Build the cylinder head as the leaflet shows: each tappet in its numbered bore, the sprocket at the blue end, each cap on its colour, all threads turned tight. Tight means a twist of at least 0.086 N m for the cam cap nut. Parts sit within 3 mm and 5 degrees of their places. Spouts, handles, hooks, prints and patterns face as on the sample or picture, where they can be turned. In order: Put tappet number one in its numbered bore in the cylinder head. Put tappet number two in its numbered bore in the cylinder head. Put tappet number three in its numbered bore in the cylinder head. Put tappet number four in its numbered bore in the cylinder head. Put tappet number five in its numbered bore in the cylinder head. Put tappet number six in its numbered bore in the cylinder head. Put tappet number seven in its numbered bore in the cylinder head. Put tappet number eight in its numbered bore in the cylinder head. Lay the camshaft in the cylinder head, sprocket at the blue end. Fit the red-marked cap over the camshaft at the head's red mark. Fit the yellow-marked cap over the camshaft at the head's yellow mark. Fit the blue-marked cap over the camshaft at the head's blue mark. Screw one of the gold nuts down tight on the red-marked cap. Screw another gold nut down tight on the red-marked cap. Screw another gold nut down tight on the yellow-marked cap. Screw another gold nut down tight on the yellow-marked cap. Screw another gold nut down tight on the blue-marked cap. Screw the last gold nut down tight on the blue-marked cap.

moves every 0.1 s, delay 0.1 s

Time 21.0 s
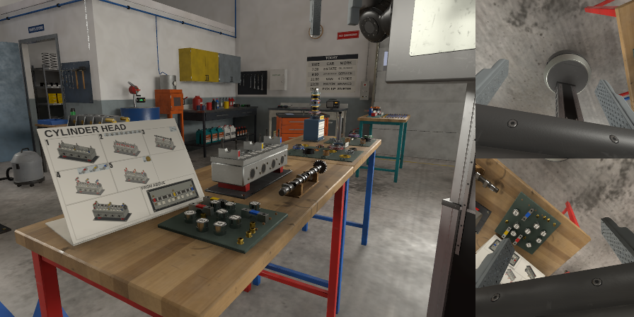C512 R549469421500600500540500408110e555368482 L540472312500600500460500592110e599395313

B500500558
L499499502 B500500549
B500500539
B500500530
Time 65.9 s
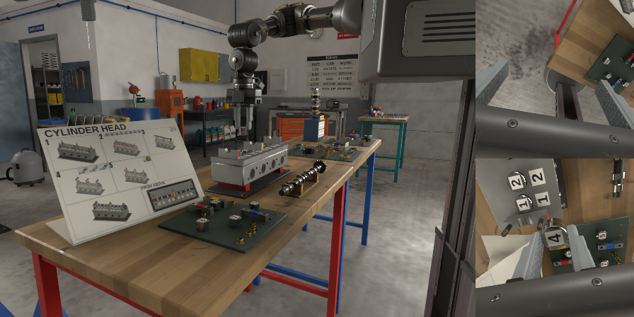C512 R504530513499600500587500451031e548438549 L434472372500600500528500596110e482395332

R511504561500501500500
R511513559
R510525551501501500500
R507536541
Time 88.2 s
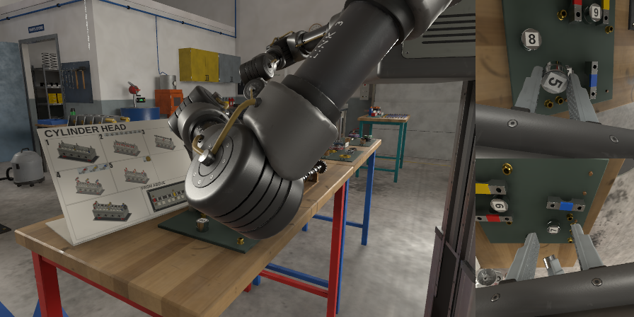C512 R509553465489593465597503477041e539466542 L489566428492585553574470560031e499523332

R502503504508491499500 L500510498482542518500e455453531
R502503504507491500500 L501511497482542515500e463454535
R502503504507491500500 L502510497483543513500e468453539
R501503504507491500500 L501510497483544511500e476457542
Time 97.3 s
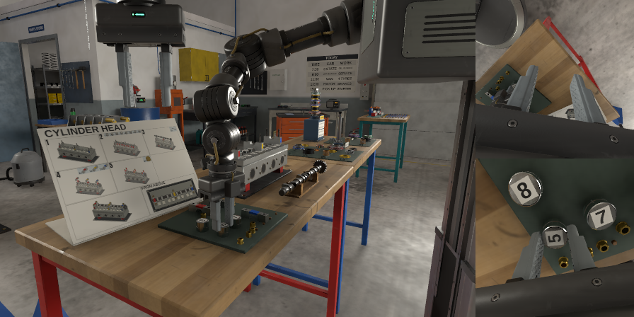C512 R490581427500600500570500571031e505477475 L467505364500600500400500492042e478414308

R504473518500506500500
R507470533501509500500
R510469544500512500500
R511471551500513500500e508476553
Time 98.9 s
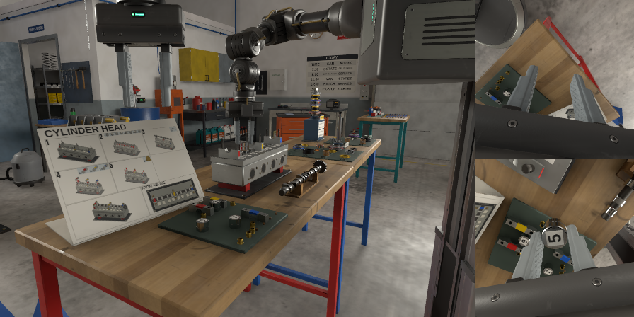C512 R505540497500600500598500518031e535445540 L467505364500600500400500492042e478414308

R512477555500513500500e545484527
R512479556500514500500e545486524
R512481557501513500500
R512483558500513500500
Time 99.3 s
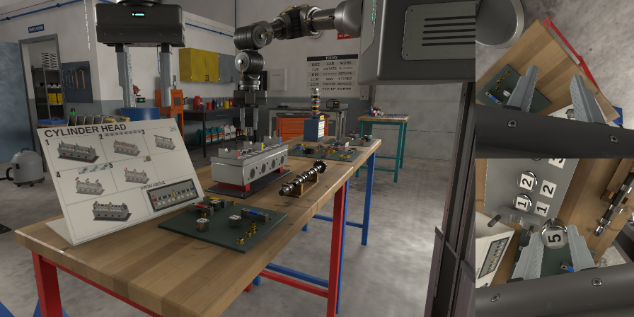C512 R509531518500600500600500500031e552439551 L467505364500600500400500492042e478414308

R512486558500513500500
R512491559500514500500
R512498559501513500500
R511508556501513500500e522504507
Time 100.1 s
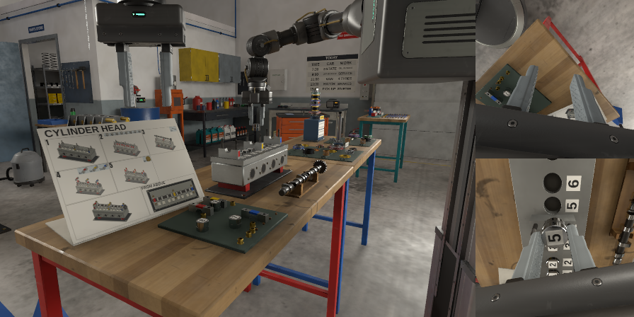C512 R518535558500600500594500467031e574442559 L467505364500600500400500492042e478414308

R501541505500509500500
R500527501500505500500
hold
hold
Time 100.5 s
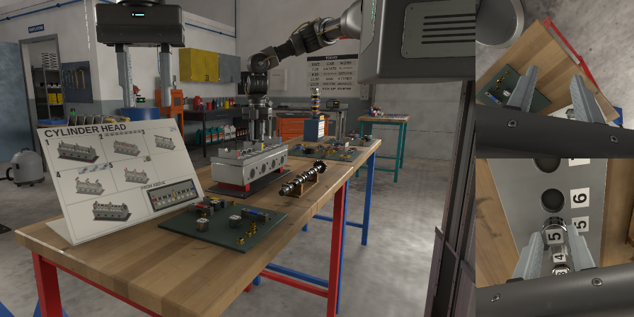C512 R518549561500600500591499458031e572449559 L467505364500600500400500492042e478414308

hold
R500499499
hold
hold
R499501499499500501500
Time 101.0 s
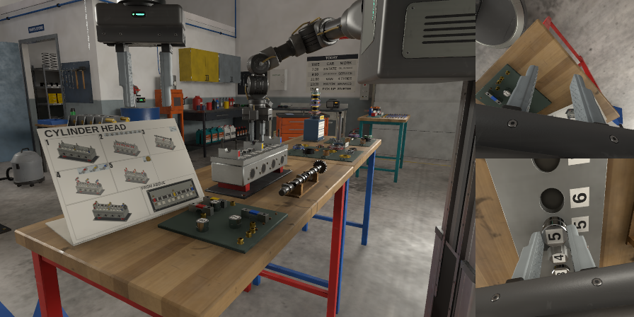C512 R518549560500600500591500458031e571450559 L467505364500600500400500492042e478414308

R498502497497499502500
R498503496496499502500
R499504497
R500506499
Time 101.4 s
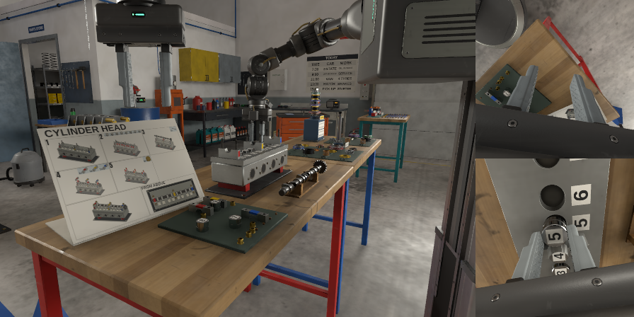C512 R518550559499600497591500458031e572450559 L467505364500600500400500492042e478414308

R500506500
R500506500
R499506500
R499506500
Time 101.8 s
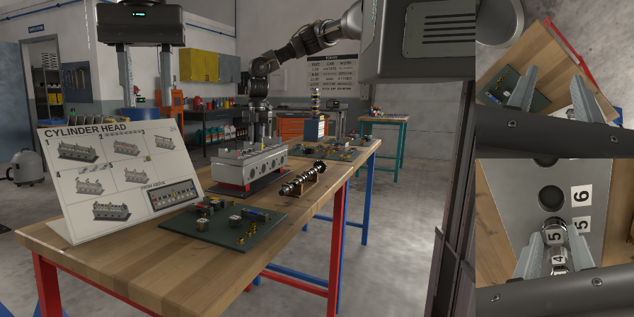C512 R518552559498600496591500458031e571451559 L467505364500600500400500492042e478414308

R499506500
R499506499
R499506499
R499505500
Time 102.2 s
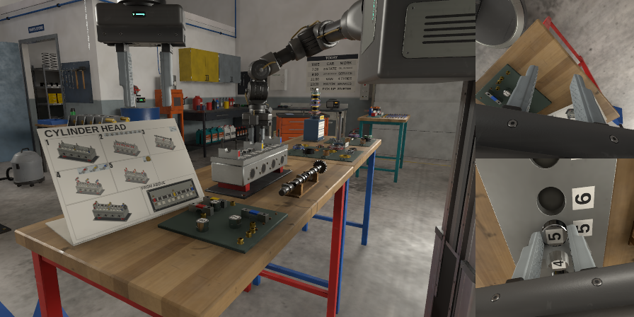C512 R518554559499600496591500458031e571453559 L467505364500600500400500492042e478414308

hold
R500500500
hold
hold
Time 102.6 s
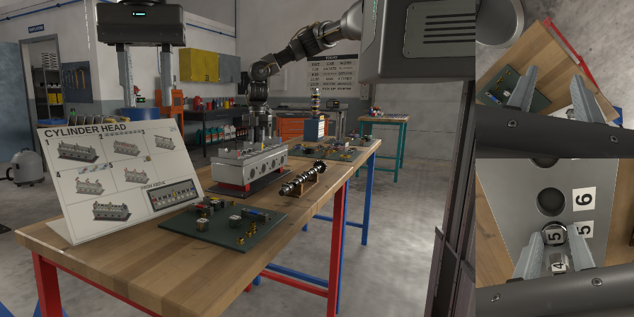C512 R518555559499600496591500459031e570453559 L467505364500600500400500492042e478414308

hold
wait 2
R499500500500500500511
hold
hold
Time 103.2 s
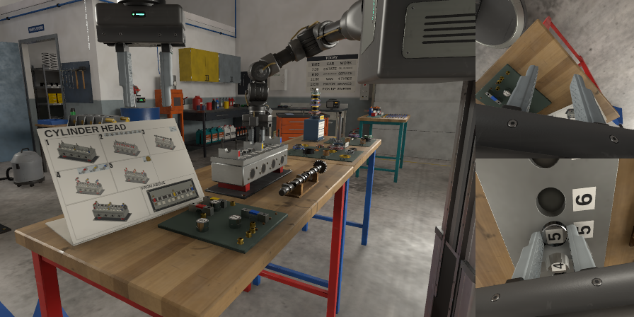C512 R518555559499600496591500459031e571453559 L467505364500600500400500492042e478414308

hold
R500497500
R500487500
R500474499
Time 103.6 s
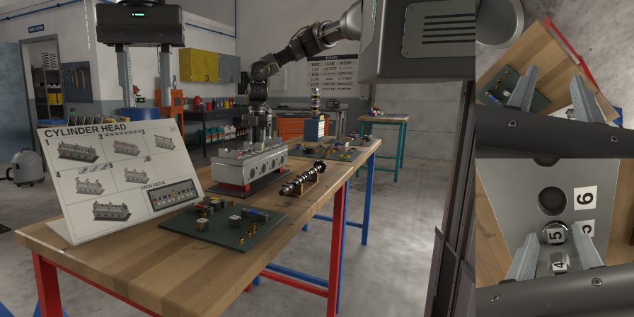C512 R517555559498600496591500459042e570453559 L467505364500600500400500492042e478414308

R500459498500499500500
R500451496500496500500
R497450489500489500500
R493457480500481500500
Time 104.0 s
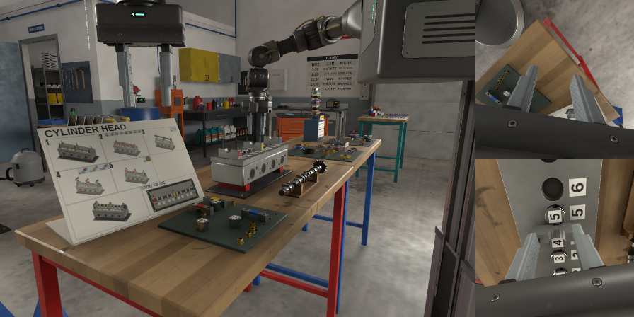C512 R517539559498600496592500461042e574447560 L467505364500600500400500492042e478414308

R489469470500472500500e487481495
R486479463500466499500
R485489459501462499500
R485495459501462500500
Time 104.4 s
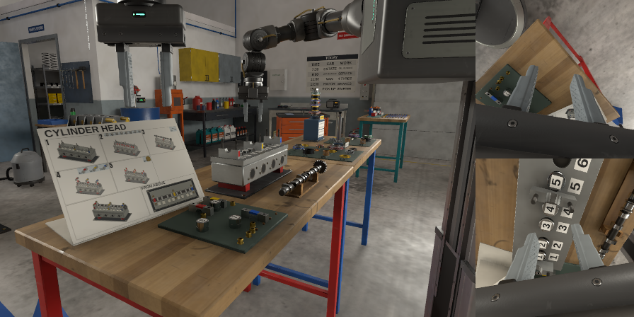C512 R513528547500600496600500498042e571440558 L467505364500600500400500492042e478414308

R485500460500462500500
R486503460500461500500
R486505460500462500500
R485507459500462501500e469495485
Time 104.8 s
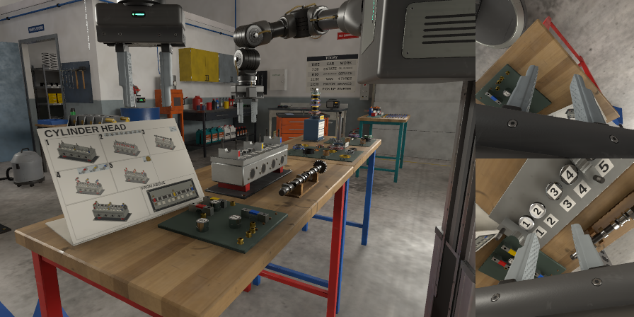C512 R507528532502600497588500548042e561438555 L467505364500600500400500492042e478414308

R484508460500462501500
R484509460501462501500
R485510459500462500500
R485511459500462501500
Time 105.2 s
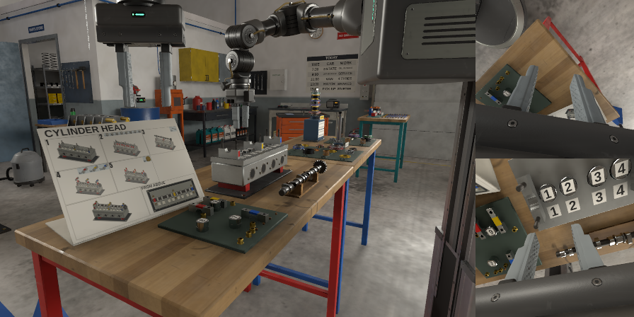C512 R501531516502600499554500584042e548437549 L467505364500600500400500492042e478414308

R485512460500462501500
R485514460500462501500
R484515460500462501500
R484518460500462501500e467506470
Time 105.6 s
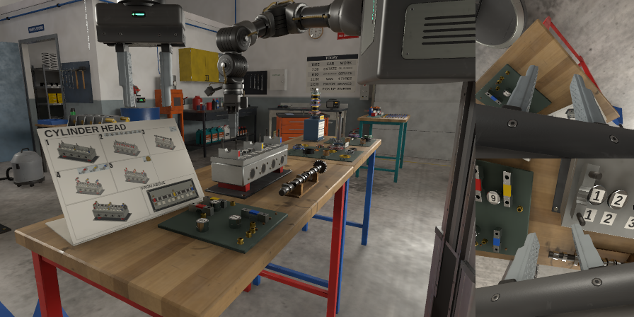C512 R495536501501600500506500600042e535439540 L467505364500600500400500492042e478414308

R485520460500462501500
R485523460500462501500
R485527460500462501500
R485532461499462501500
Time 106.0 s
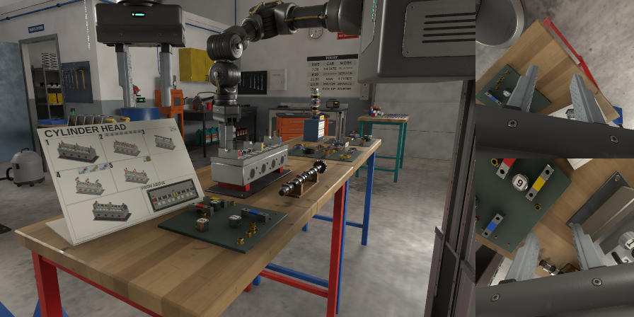C512 R489544486500600501457500590042e523442528 L467505364500600500400500492042e478414308

R486539462499464500500
R487545466500468500500
R490548474500475501500
R493548481500482501500
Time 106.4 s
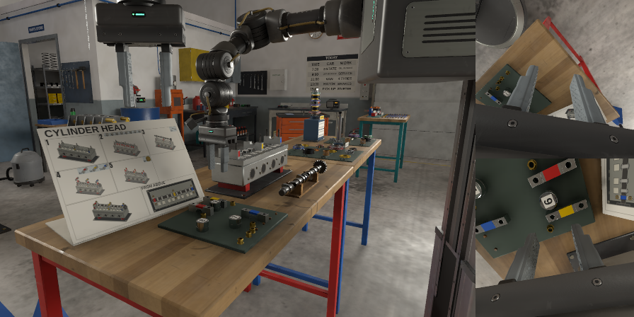C512 R484559472501600500422500562042e513452514 L467505364500600500400500492042e478414308

R497542490499490501500
R498531496e500528492
R500516500500499501500e503518500
R500506500
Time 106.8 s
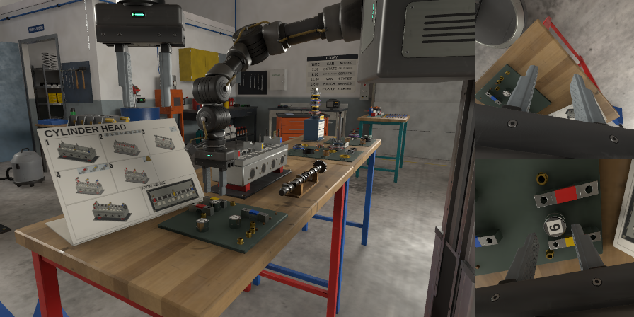C512 R482574468500600500414500551042e510464506 L467505364500600500400500492042e478414308

R500500500
hold
hold
hold
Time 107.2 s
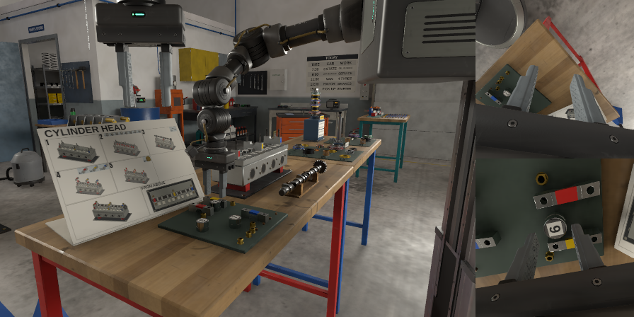C512 R482575468499600500414500551042e511466507 L467505364500600500400500492042e478414308

R500506501
R500512501500501500500
R500515500
R500512499
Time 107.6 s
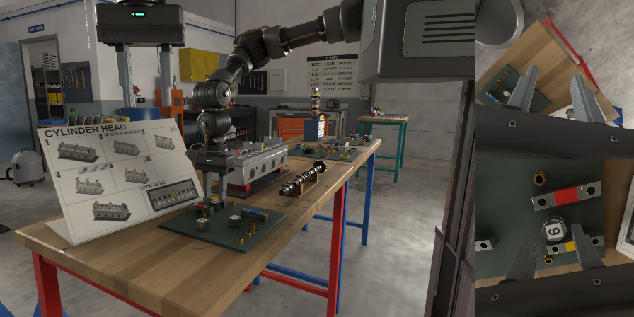C512 R482578468499600500415500552042e511468506 L467505364500600500400500492042e478414308

R500509500
R500506500
R500504500
R501502500
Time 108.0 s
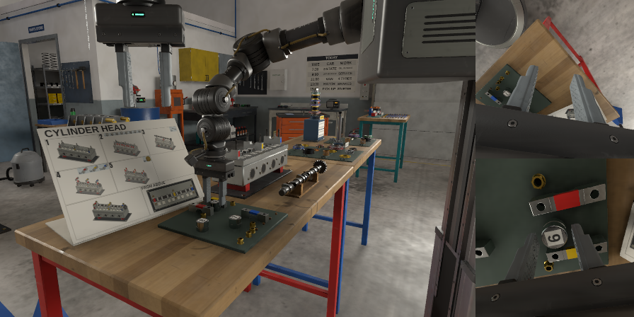C512 R482581468499600500415500552042e511471505 L467505364500600500400500492042e478414308

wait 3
R500500500500500500460
R500500500500500500460
R500500500500500500460
R500500500500500500460
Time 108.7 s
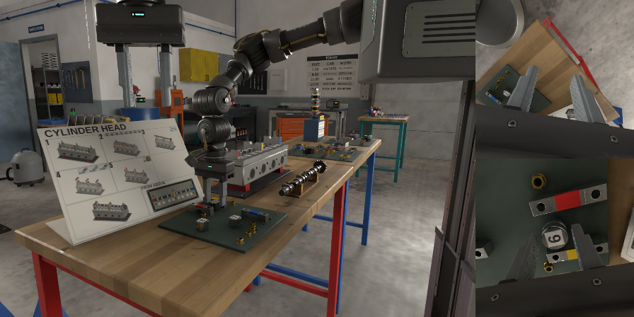C512 R482581468499600500415499552040e511471505 L467505364500600500400500492042e478414308

hold
hold
R500493500500502500500
R500481501500507500500
R501465503500515500500
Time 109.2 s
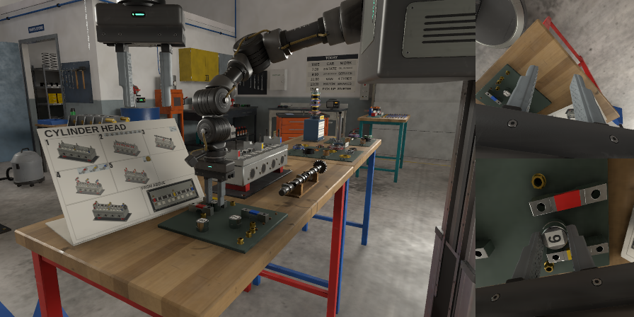C512 R482581468500600500415500553031e511471505 L467505364500600500400500492042e478414308

R502452505499525499500
R505444510499532499500
R507442516500537499500
R510445524500537500500
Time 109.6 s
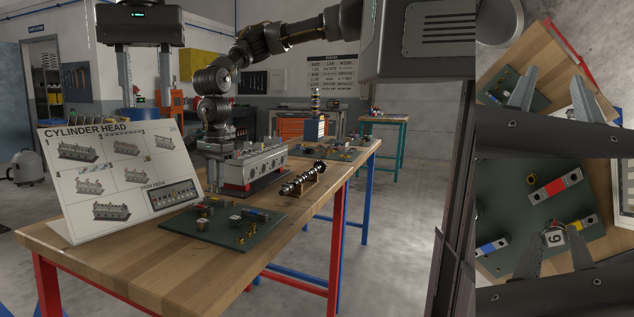C512 R483565470500600499433500575031e512461512 L467505364500600500400500492042e478414308

R512449530500537500500
R514453537500537499500e525469536
R517459542500537499500e529473536
R519466546500537499500e532471535
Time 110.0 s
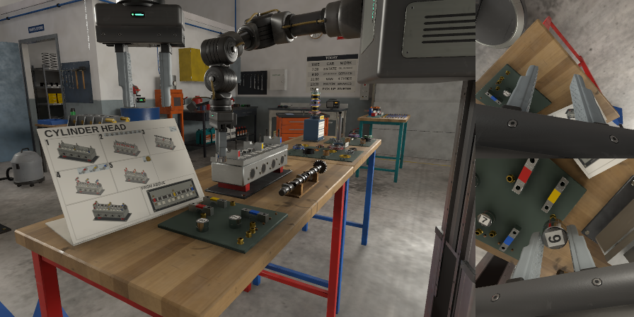C512 R487545480499600500477500597031e520450525 L467505364500600500400500492042e478414308

R521471550500538500500e538473537
R521476552500537499500e540478535
R522480554500537499500e543485534
R522485555500537499500e542485529
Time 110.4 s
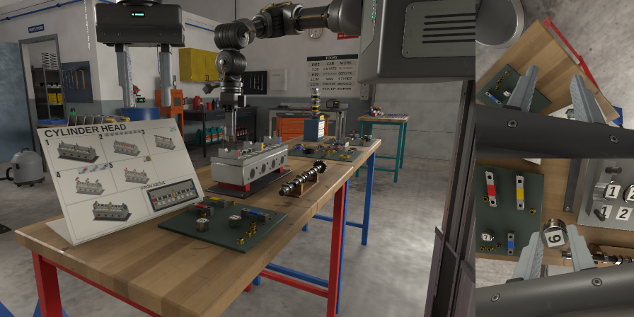C512 R495533499499600500526501597031e534440539 L467505364500600500400500492042e478414308

R522488556500537500500e544487527
R522491556500537500500e543493524
R522493556500536500500
R523495557501536499500
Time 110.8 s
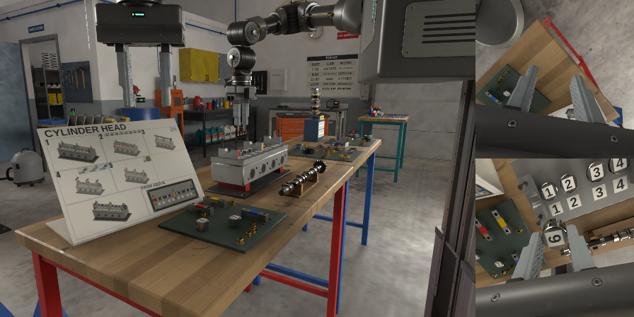C512 R503528520500600499568501573031e551435550 L467505364500600500400500492042e478414308

R523498558501537499500
R523501557500537500500
R522504556500537500500
R522511555500537500500
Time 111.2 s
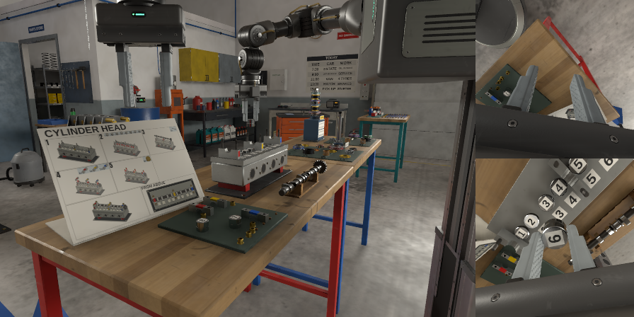C512 R512527542500600499595500532031e567438557 L467505364500600500400500492042e478414308

R521519552501537499500e523511507
R518531545501536500500
R513540535501536500500
R509544523501532500500
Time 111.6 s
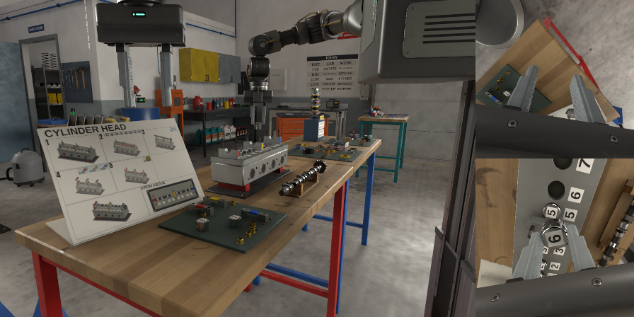C512 R520534562500600499599500484031e576443560 L467505364500600500400500492042e478414308

R504538512500525500500
R501526504500516500500
R500512500
hold
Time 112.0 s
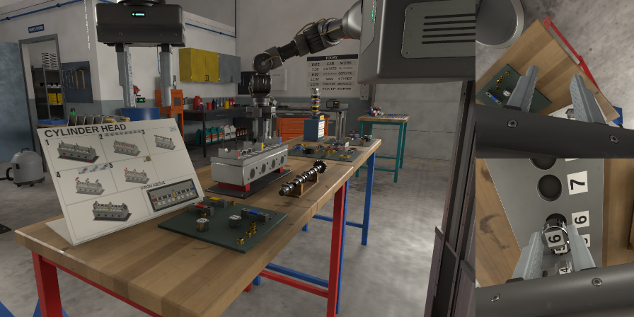C512 R523548568500600499587499451031e576450560 L467505364500600500400500492042e478414308

hold
hold
hold
R500501500500502500500
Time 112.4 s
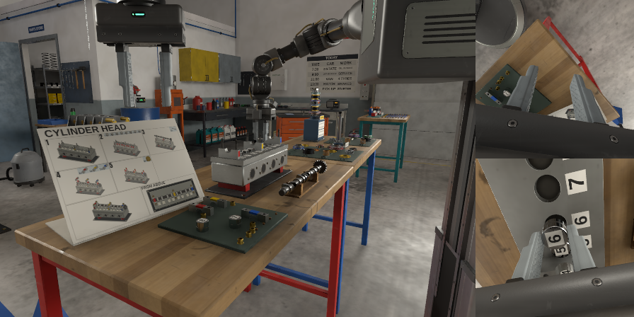C512 R523549568500600499586500449031e576451560 L467505364500600500400500492042e478414308

R501503499500503500500
R501505499
R501505499
R500505500
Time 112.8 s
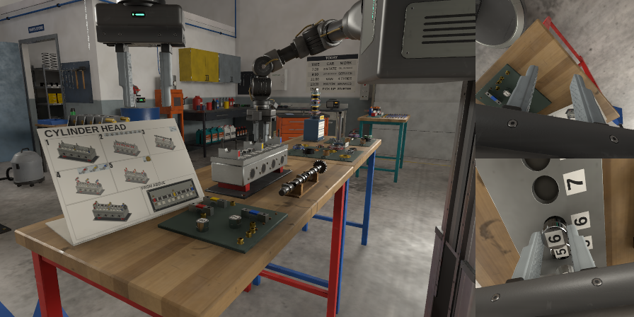C512 R523551568500600499585500447031e576451560 L467505364500600500400500492042e478414308

R500506500
R500506500
R500506500
R500506500
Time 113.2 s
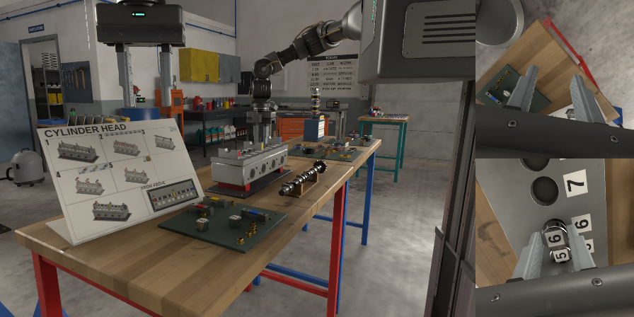C512 R523553568500600499585499447031e575452560 L467505364500600500400500492042e478414308

R500506500
R500506500
R499506500
R499506500
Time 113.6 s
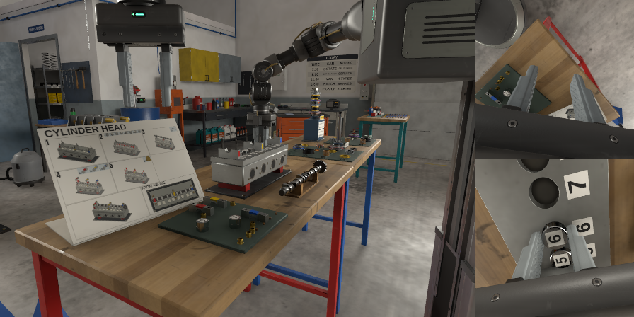C512 R523555568500600499585500447031e574453560 L467505364500600500400500492042e478414308

hold
hold
R500501500501500500511
hold
hold
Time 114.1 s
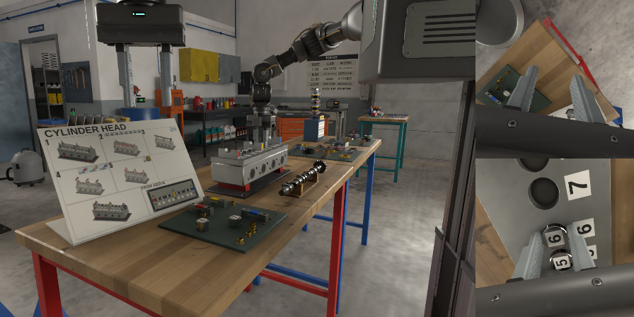C512 R523556568500600500585500447031e574454559 L467505364500600500400500492042e478414308

R500501500
R500498500
R500489499
R500476498
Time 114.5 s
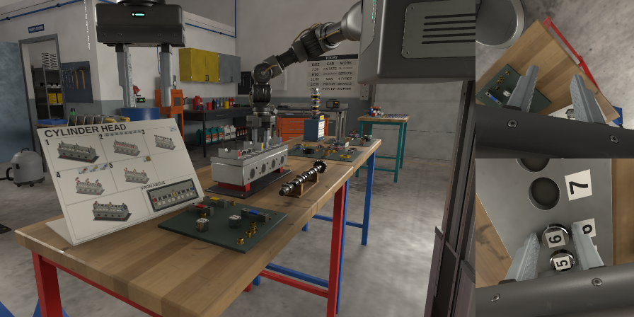C512 R523557568500600500585500447042e574454559 L467505364500600500400500492042e478414308

R498463491
R497456483
R494459469
R492467458e498484500
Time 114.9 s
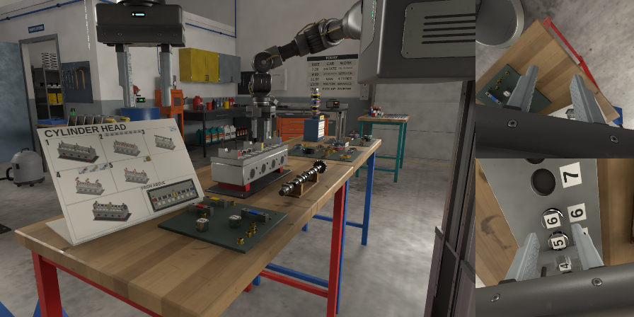C512 R522545565500600500585500447042e577449560 L467505364500600500400500492042e478414308

R491479449499500500500e489487497
R489489445e483492496
R489498442
R489504442
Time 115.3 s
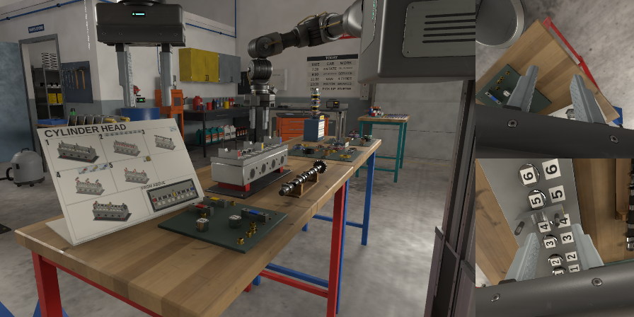C512 R519535547499600500585501447042e574444560 L467505364500600500400500492042e478414308

R489507442
R489510442
R489513443
R489514443e456505480
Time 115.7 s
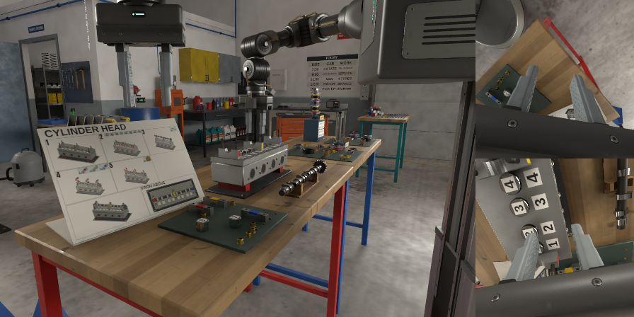C512 R514537525500600500585500447042e561446556 L467505364500600500400500492042e478414308

R489515443
R489515444
R490516444
R490516444
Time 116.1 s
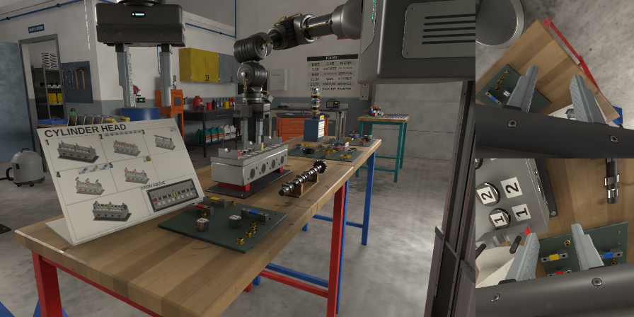C512 R510543504500600500585500447042e544449547 L467505364500600500400500492042e478414308

R490517445500499500500
R489517445
R489518445e461517456
R490519445e464516454
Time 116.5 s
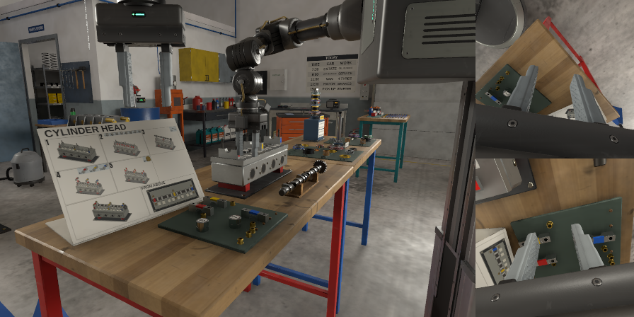C512 R506549482500600500585500448042e527456533 L467505364500600500400500492042e478414308

R490520446e468517453
R490522446e472522451
R490523448e476522450
R491527449
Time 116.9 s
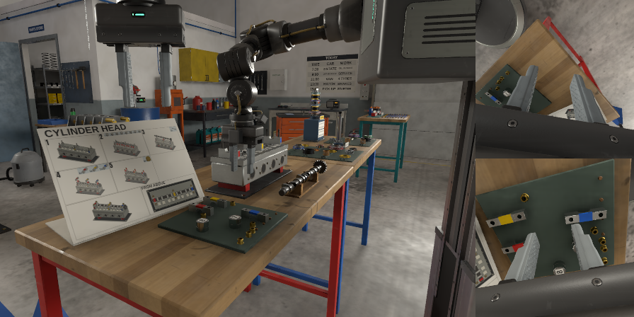C512 R502557462500600500585500448042e514462515 L467505364500600500400500492042e478414308

R491530453
R492532458
R494530471
R497526483
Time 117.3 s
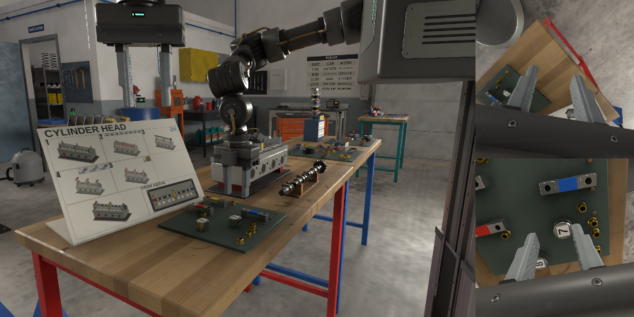C512 R498568443500600500585500448042e508472497 L467505364500600500400500492042e478414308

R499515494
hold
R500500500
hold
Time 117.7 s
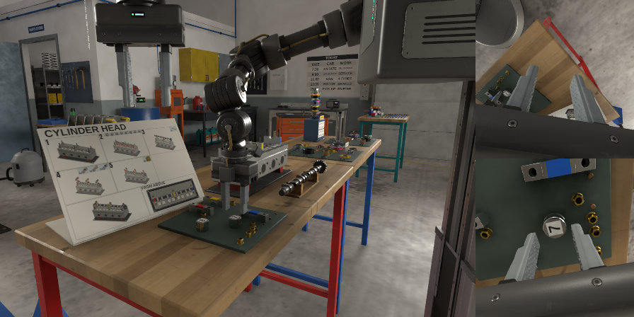C512 R497575439500600500585500448042e508478491 L467505364500600500400500492042e478414308

hold
R500506500
R500512501
R501515501
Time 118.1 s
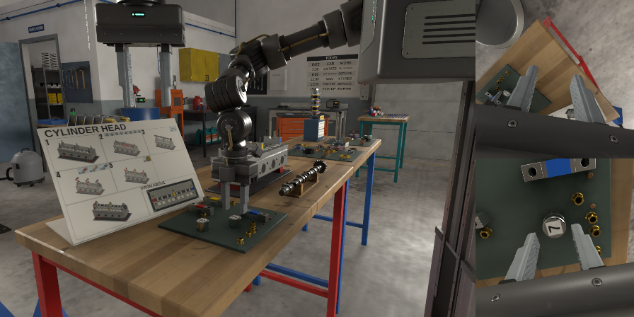C512 R497576439500600500585500448042e508478491 L467505364500600500400500492042e478414308

R501512501
R501508500
R500506500
hold
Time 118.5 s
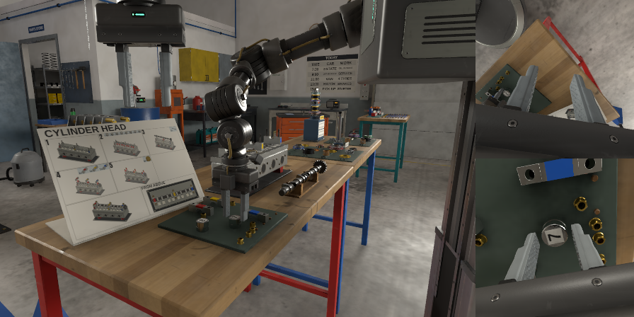C512 R497581439500600500585500448042e509482491 L467505364500600500400500492042e478414308

hold
hold
R500500500500500500460
R500500500500500500460
R500500500500500500460
